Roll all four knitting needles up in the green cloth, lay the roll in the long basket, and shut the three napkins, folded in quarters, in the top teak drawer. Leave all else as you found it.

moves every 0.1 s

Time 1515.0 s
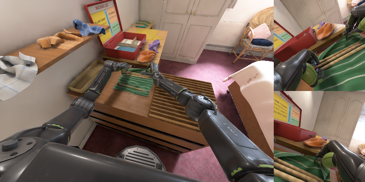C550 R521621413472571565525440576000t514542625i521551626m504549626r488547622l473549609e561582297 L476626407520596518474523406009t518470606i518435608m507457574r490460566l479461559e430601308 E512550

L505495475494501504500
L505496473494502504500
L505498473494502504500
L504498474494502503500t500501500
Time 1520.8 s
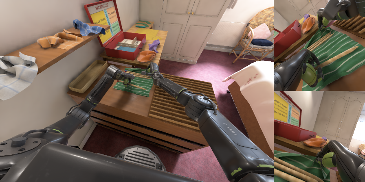C550 R521621413472571565525440576000t514542625i521551626m504549626r488547622l473549609e561582297 L481629376507600498465501406001t517466606i519444608m507455563r490458556l478458551e424608299 E512550

L500498499501500500500
hold
L501499499
L501498501
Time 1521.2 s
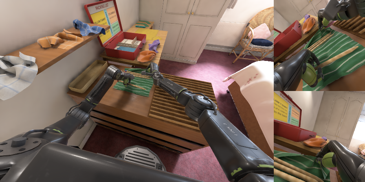C550 R521621413472571565525440576000t514542625i521551626m504549626r488547622l473549609e561582297 L481629376507600499465502406001t517466606i519444608m507455563r490458556l478458551e424608299 E512550

L502496505501500498500
L504493508502500497500
L505491511502499497500
L505491512503498496500
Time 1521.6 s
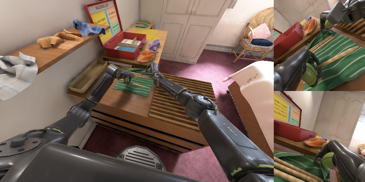C550 R521621413472571565525440576000t514542625i521551626m504549626r488547622l473549609e561582297 L482628379510600501465504406001t517466606i519444608m507455563r490458556l478458551e425607301 E512550

L505491513503499496500
L504493514503499496500
L505494514503499497500
L506496514504499497500
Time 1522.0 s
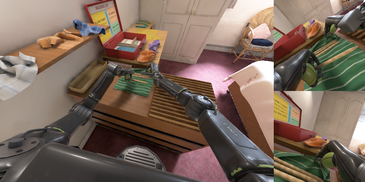C550 R521621413472571565525440576000t514542625i521551626m504549626r488547622l473549609e561582297 L485625386516599505468510406001t517465606i519444608m507455563r490458556l478458551e428606303 E512550

L506497514504499497500
L506499515504500498500
L507500517505500498500
L508501517505499497500
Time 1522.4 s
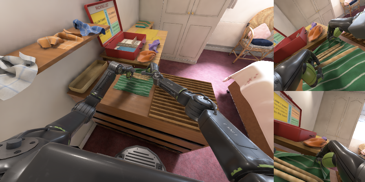C550 R521621413472571565525440576000t514542625i521551626m504549626r488547622l473549609e561582297 L487624392519598510469516406001t517465606i519444608m507455563r490458556l478458551e431605305 E512550

L508500517505499497500
L507500516505500498500
L507501515504500498500
L507501513504500498500
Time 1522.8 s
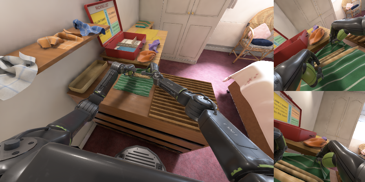C550 R521621413472571565525440576000t514542625i521551626m504549626r488547622l473549609e561582297 L491626401523596517470524408001t517465606i519444608m507455563r490458556l478458551e435604307 E512550

L506500511503499499500
L505502509503499499500
L504502508
L503503506502500500500
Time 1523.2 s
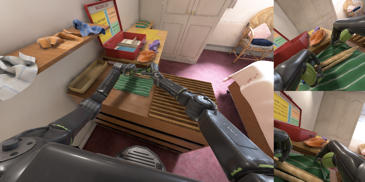C550 R521621413472571565525440576000t514542625i521551626m504549626r488547622l473549609e561582297 L493627406525595521471528408001t517465606i519444608m507455563r490458556l478458551e438602308 E512550

L504504505502500500500
L504505504502499499500
L503504504
L501504503
